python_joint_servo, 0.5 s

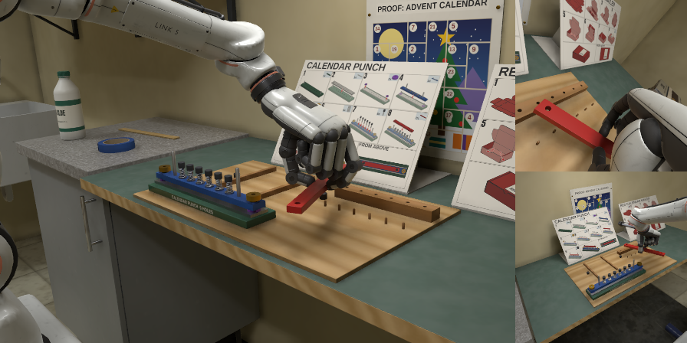R joints 6 6 105 -60 69 65, 598 -173 935, 1 -3 -100, 33 -94 3, 8, tips 24 45 154, 27 86 157, 9 62 90, -14 59 81, -31 59 73. Torso joints 363. Base. Camera -57 -750 1229, 63 72 -28, 74 -67 -5
arm.servo_j([0.101, 0.105, 1.826, -1.054, 1.202, 1.135])
arm.gripper.move(0.008)
arm.move_thumb(0.024, 0.045, 0.154)
arm.move_index(0.027, 0.086, 0.157)
arm.move_middle(0.009, 0.062, 0.090)
arm.move_ring(-0.014, 0.059, 0.081)
arm.move_little(-0.031, 0.059, 0.073)
torso.move(0.363)
base.move(0.000, 0.000, 0.000)

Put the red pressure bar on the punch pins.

arm.servo_j([0.012, -0.093, 1.926, -0.925, 1.095, 0.853])
arm.gripper.move(0.000)
arm.move_thumb(0.027, 0.065, 0.145)
arm.move_index(0.029, 0.066, 0.146)
arm.move_middle(0.009, 0.063, 0.089)
arm.move_ring(-0.015, 0.060, 0.080)
arm.move_little(-0.030, 0.059, 0.073)
